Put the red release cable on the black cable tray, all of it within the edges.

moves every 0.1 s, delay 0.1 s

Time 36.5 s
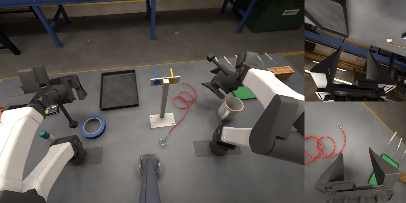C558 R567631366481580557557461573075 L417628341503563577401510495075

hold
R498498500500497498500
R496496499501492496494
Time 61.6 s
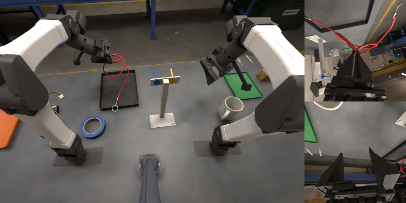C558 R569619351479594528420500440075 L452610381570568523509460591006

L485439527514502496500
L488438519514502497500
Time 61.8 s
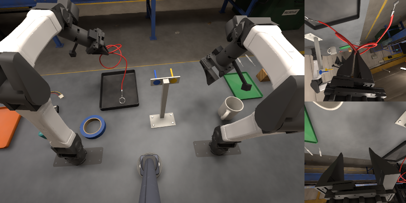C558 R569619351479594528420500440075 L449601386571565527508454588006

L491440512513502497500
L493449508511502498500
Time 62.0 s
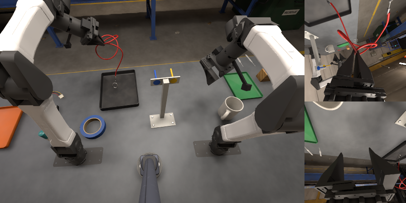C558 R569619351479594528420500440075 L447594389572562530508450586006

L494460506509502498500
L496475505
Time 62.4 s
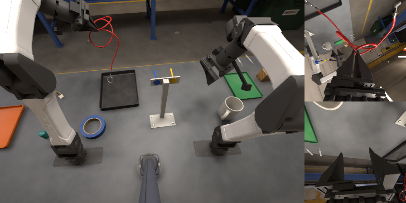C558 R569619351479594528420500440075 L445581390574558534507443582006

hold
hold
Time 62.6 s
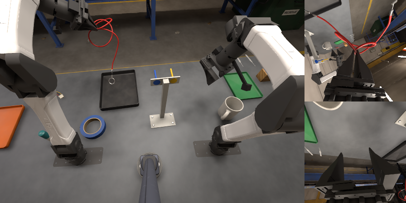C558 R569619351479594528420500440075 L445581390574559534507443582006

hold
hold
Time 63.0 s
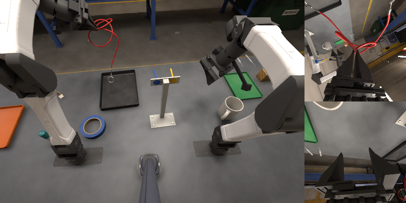C558 R569619351479594528420500440075 L445581390574559534507443582006

hold
hold
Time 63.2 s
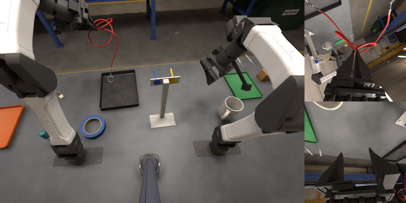C558 R569619351479594528420500440075 L445581390574559534507443582006

hold
hold
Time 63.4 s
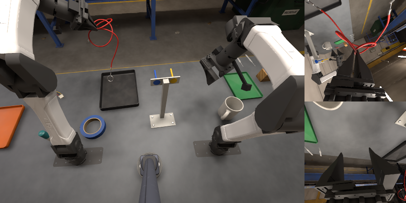C558 R569619351479594528420500440075 L445581390574559534507443582006

hold
hold
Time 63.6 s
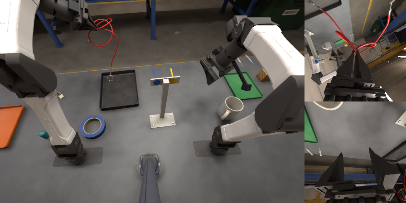C558 R569619351479594528420500440075 L445581390574559534507443582006

hold
hold
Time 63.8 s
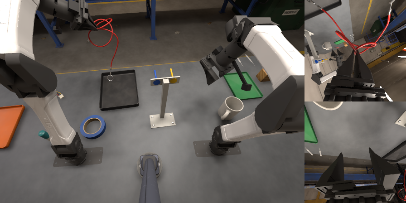C558 R569619351479594528420500440075 L445581390574558534507443582006

hold
hold
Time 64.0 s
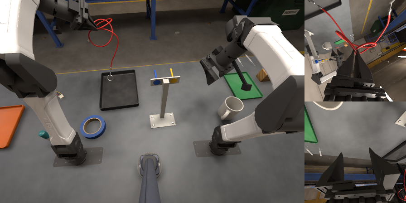C558 R569619351479594528420500440075 L445581390574558534507443582006

hold
hold
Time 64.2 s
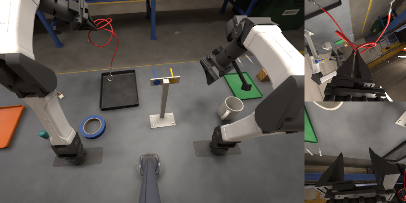C558 R569619351479594528420500440075 L445581390574558534507443582006

hold
hold
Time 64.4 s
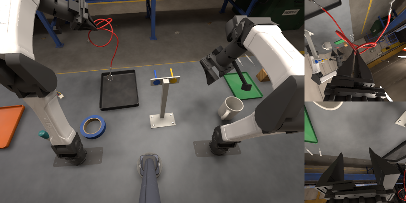C558 R569619351479594528420500440075 L445581390574558534507443582006

L503506503501501500500
L506518503498500500500
L507534504495499501500
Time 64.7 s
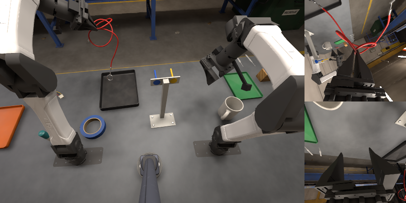C558 R569619351479594528420500440075 L445582391574559533508444582006

L509542504493499502500
L511546503492499502500
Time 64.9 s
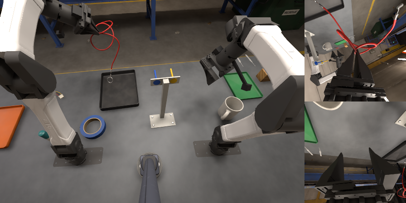C558 R569619351479594528420500440075 L446589391573561531507448585006

L512548501491499502500
L512547494490499502500
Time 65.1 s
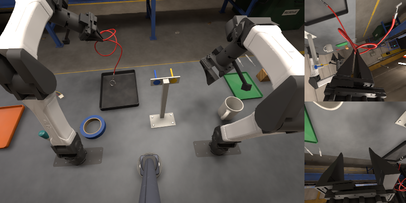C558 R569619351479594528420500440075 L448598392571564528507454588006

L513545486490498502500
L514541474490497502500
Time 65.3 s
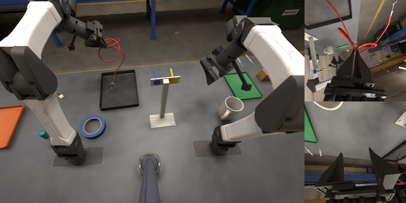C558 R569619351479594528420500440075 L450607391570567524507459591006

L516537465491496501500
L517533457491495501500
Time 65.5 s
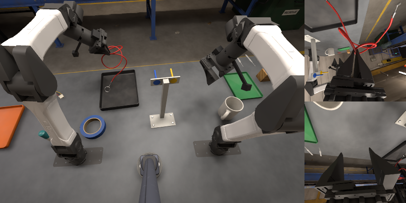C558 R569619351479594528420500440075 L452614387569569522506464593006

L517530455491495501500
L516531459491494502500
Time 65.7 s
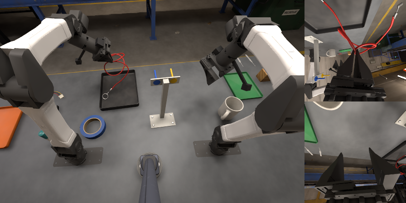C558 R569619351479594528420500440075 L455620380567571520504469595006

L514533465491494502500
L510536475491495502500
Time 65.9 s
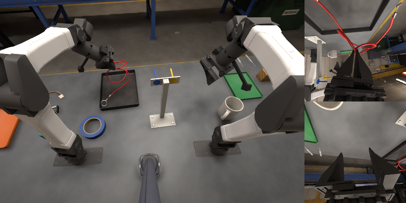C558 R569619351479594528420500440075 L457625373566573519502474597006

L507538485491496501500
L504537493492497501500
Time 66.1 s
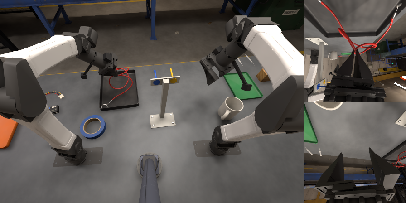C558 R569619351479594528420500440075 L459632369564575517499479598006

L503538499492498501500
L502540501491498501500
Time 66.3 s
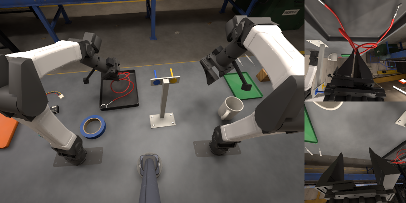C558 R569619351479594528420500440075 L459637369564575515498482598006

L502541501490497501500
L501538499490498501500
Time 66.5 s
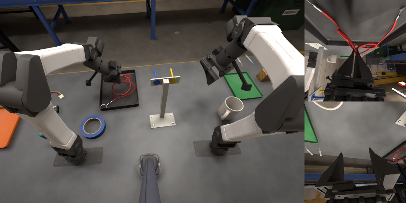C558 R569619351479594528420500440075 L460643370564576513497486599006

L500533497491498501500
L500524494
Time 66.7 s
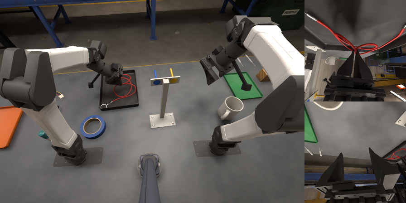C558 R569619351479594528420500440075 L460649371563577511496489599006

L499514494494498500500
hold
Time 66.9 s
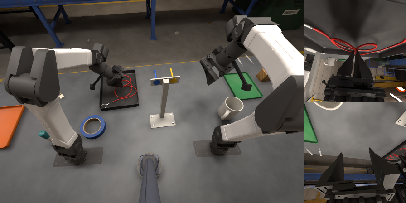C558 R569619351479594528420500440075 L460652371563577510496491600006

hold
hold
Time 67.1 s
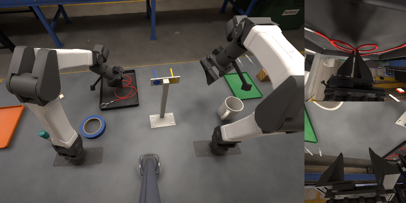C558 R569619351479594528420500440075 L460653371563577509495492600006

hold
L500504494496499500530
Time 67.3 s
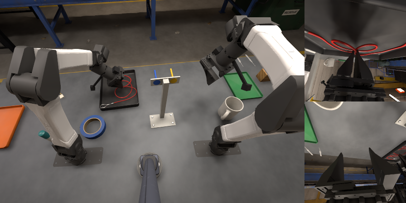C558 R569619351479594528420500440075 L460653371563577509495492600006

hold
L499504495
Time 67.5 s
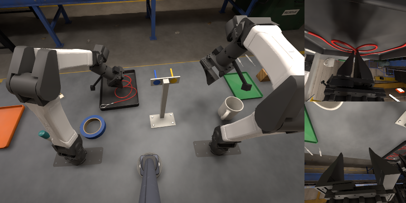C558 R569619351479594528420500440075 L460653371563577509495493600023

L499504497498500500500
L500501497
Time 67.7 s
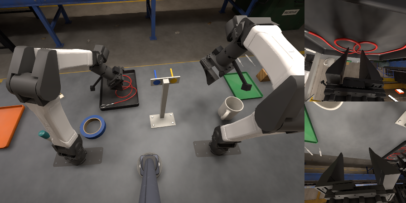C558 R569619351479594528420500440075 L460653371563578509495493600036

L496492496
L490481494
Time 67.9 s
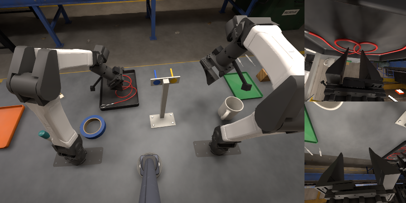C558 R569619351479594528420500440075 L460653370562578508495494600036

L485469494
L483461493500499500505
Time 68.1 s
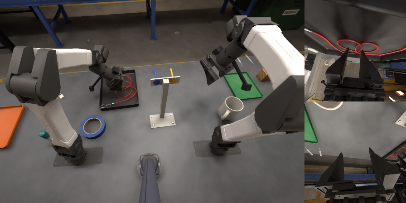C558 R569619351479594528420500440075 L458651369562578506495496600036

L486463492500494501500
L489469490498489502511
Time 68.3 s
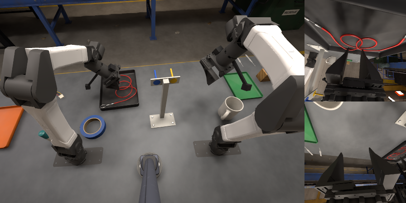C558 R569619351479594528420500440075 L455644368562578507494496600040

L492474489497484504500
L493477488497481506506
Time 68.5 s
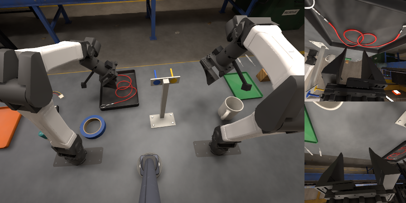C558 R569619351479594528420500440075 L454641366561579509490497599047

L494478485496480506500
L497479481495480506505
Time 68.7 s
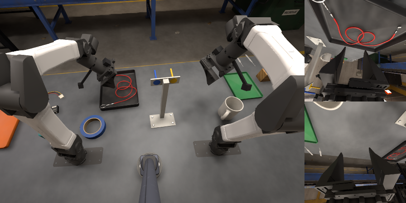C558 R569619351479594528420500440075 L452636364556582515476498597053

L498479480495480506500
L498479479495480506506
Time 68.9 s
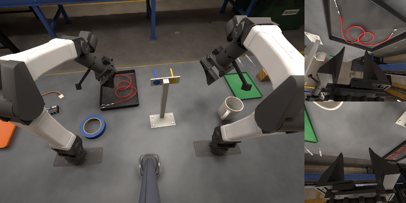C558 R569619351479594528420500440075 L451632361551584519465500594058

L497479479495480507500
L496479480495479507506
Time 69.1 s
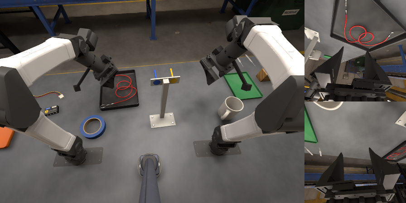C558 R569619351479594528420500440075 L451629358546586523454501589064

L496477481496479506500
L496477482496480506504
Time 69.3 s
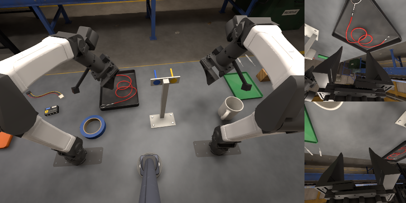C558 R569619351479594528420500440075 L450625354539589525444502583070

L497478483497482505500
L498480484497484505500
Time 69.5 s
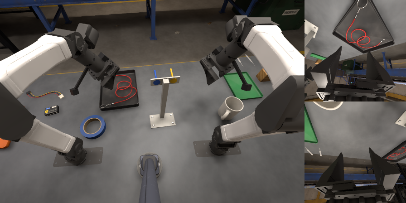C558 R569619351479594528420500440075 L449622351533591527434501575074

L498485487498487504500
L499489491498491503500
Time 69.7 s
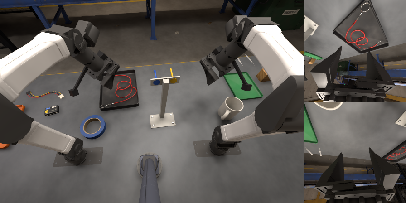C558 R569619351479594528420500440075 L449619349527592528428501569074

L499493495
hold
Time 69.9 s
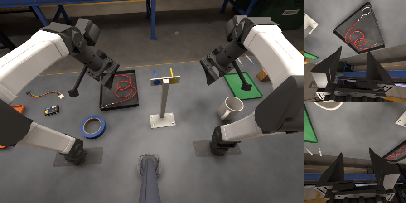C558 R569619351479594528420500440075 L449617347524593528424500565074

hold
hold
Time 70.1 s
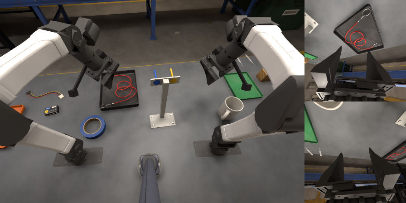C558 R569619351479594528420500440075 L449617347524593528424500565074

hold
hold
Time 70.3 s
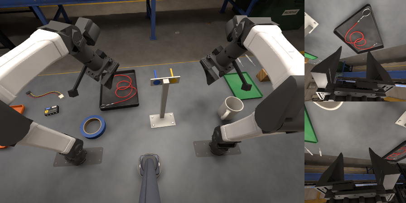C558 R569619351479594528420500440075 L449617347524593528424500565074

hold
hold
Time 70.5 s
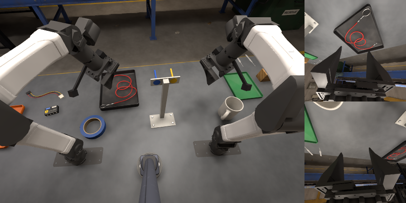C558 R569619351479594528420500440075 L449617347524593528424500565074

hold
hold
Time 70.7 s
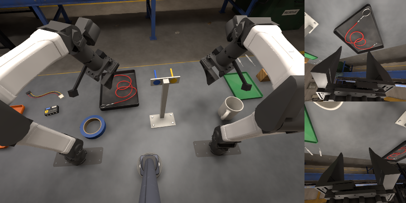C558 R569619351479594528420500440075 L449617347524593528424500565074

hold
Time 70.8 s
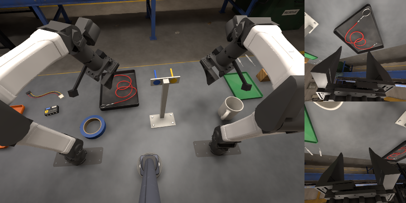C558 R569619351479594528420500440075 L449617347524593528424500565074

hold
hold
hold
hold
hold
hold
hold
hold
hold
hold
R501498500
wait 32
done
